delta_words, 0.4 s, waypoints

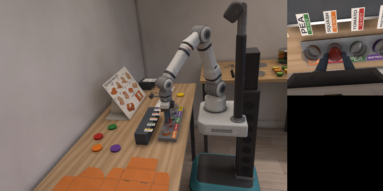R 58 650 1122, 0 100 0, 28 0 96, 39. Base. Camera 730, -5 39 92, 99 13 0

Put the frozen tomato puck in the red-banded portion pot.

R down 7 tipaway 0 open 15 B500500500
